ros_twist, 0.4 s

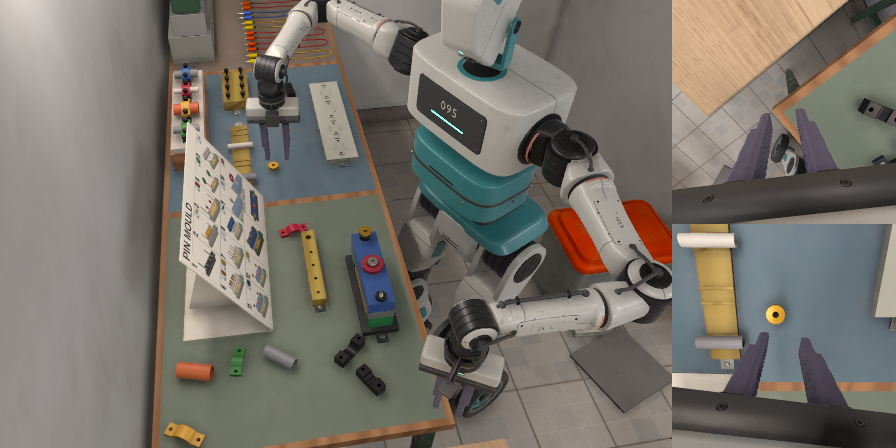R 360 -384 74, 0 1 -100, -83 55 0, 39. L 471 414 89, 0 0 -100, 57 -82 0, 31. Base. Camera 933 717 1110, -39 -56 -73, -82 57 0

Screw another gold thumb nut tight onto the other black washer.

right_twist: {linear: {x: -0.001, y: -0.064, z: -0.077}, angular: {x: 0.00, y: -0.01, z: 0.29}}
right_gripper: {position: 0.039}
left_twist: {linear: {x: 0.000, y: 0.000, z: 0.000}, angular: {x: 0.00, y: 0.00, z: 0.00}}
left_gripper: {position: 0.031}
cmd_vel: {linear: {x: 0.000, y: 0.000}, angular: {z: 0.000}}
